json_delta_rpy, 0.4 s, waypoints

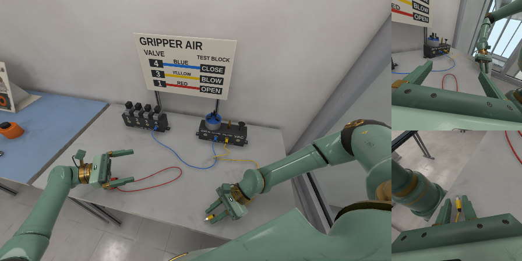R 235 -144 30, -4 77 -64, 100 6 1, 27. L 472 83 149, -9 -99 -7, -100 9 0, 110. Base. Camera 100 -29 654, 64 -25 -72, -37 -93 0

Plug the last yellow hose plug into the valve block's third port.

{"right": {"position": {"x": 1.0, "y": 2.1, "z": -11.8}, "rotation": {"roll": 0.0, "pitch": 0.1, "yaw": 0.5}}, "left": {"position": {"x": -0.2, "y": 0.0, "z": 0.0}}}
